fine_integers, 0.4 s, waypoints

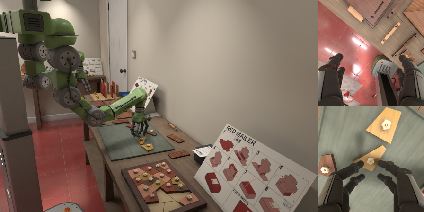R 502 -217 53, 0 0 -100, -99 -15 0, 31, tips 18 -24 146, 18 23 146, -18 23 147, -18 -24 147. L 459 462 209, 0 0 -100, 34 -94 0, 126, tips 18 74 147, 18 -74 147, -18 -74 147, -18 74 147. Base. Camera -303 -1172 640, 68 67 -30, 71 -70 4
50155,-21692,5279,23823,-20445,57,3057,1849,-2350,14629,1842,2307,14647,-1842,2335,14686,-1842,-2376,14671,45926,46250,20948,30948,5380,-78,12610,1842,7400,14658,1842,-7407,14654,-1842,-7407,14654,-1842,7407,14654,0,0,0

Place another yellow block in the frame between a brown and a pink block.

50231,-21664,3489,23819,-20444,51,2543,1849,-1850,14629,1842,1807,14647,-1842,1885,14686,-1842,-1776,14672,45930,46261,20935,30954,5381,-72,12610,1842,7402,14657,1842,-7410,14652,-1842,-7410,14652,-1842,7409,14653,-8,-13,-2
